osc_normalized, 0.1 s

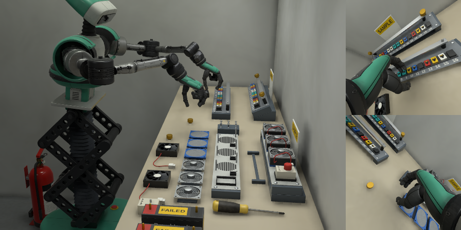R 543 -173 981, 2 0 -100, 98 22 2, 37, tips 15 20 124, 23 72 125, 6 72 125, -10 41 66, -22 39 60. L 616 184 966, 1 0 -100, -99 -17 -1, 38, tips 15 -19 124, 24 -73 125, 6 -72 126, -10 -40 66, -21 -39 59. Base. Camera 647 -1953 1509, -10 95 -31, 99 11 -1

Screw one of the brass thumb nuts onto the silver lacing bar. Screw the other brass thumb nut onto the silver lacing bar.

[-0.096, -0.132, -0.019, -0.002, -0.002, 0.037, 0.31, 0.000, -0.028, 0.006, 0.000, 0.008, 0.006, 0.000, 0.015, 0.006, 0.000, -0.006, 0.006, 0.006, 0.000, 0.006, -0.055, -0.158, -0.021, 0.002, -0.003, 0.024, 0.35, 0.000, -0.047, 0.000, 0.000, 0.020, -0.006, 0.000, 0.021, -0.006, 0.000, 0.000, -0.006, 0.000, 0.000, 0.000, 0.000, 0.000, 0.000]
